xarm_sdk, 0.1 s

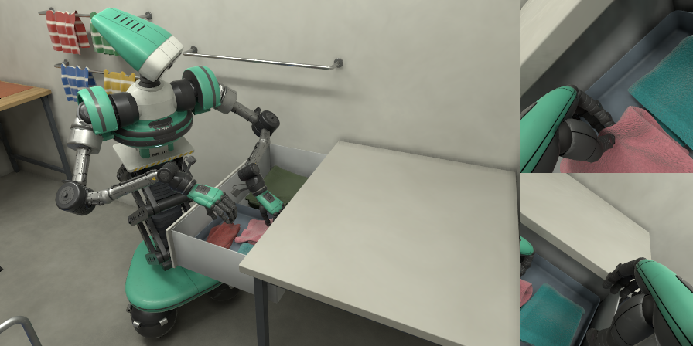R 538 7 237, 15 26 -95, 80 54 27, 60, tips 15 10 125, 21 84 126, 4 84 125, -12 85 121, -28 86 109. L 507 214 73, 0 -1 -100, -95 -32 0, 2, tips 12 -41 123, 21 -57 126, 3 -59 126, -12 -51 122, -28 -52 109. Base. Camera 1454 -457 976, -72 48 -50, 57 82 -4
right.set_servo_cartesian([538.1, 7.5, 237.1, 164.1, -7.6, 126.1])
right.set_gripper_position(528)
right.move_thumb(15.0, 9.5, 124.8)
right.move_index(21.0, 84.3, 125.6)
right.move_middle(4.1, 83.9, 125.2)
right.move_ring(-12.2, 85.1, 121.3)
right.move_little(-27.5, 86.4, 109.5)
left.set_servo_cartesian([506.5, 213.6, 73.3, 179.9, -0.3, -71.4])
left.set_gripper_position(15)
left.move_thumb(12.2, -41.3, 123.3)
left.move_index(21.0, -57.4, 125.9)
left.move_middle(3.2, -58.6, 126.1)
left.move_ring(-12.3, -51.4, 121.6)
left.move_little(-27.9, -52.1, 108.8)
base.move(0.0, 0.0, 0.0)

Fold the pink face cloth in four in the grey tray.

right.set_gripper_position(532)
right.move_thumb(15.2, 8.6, 124.7)
right.move_index(21.0, 84.3, 125.3)
right.move_middle(4.1, 84.0, 125.2)
right.move_ring(-12.3, 84.9, 121.3)
right.move_little(-27.6, 86.5, 109.5)
left.set_servo_cartesian([515.1, 218.4, 65.9, 181.5, -0.1, -74.4])
left.set_gripper_position(0)
left.move_thumb(16.4, -54.0, 118.6)
left.move_index(20.2, -48.3, 122.9)
left.move_middle(3.8, -52.1, 123.3)
left.move_ring(-12.2, -50.7, 121.2)
left.move_little(-28.0, -52.0, 108.8)
base.move(0.0, -0.2, 0.0)
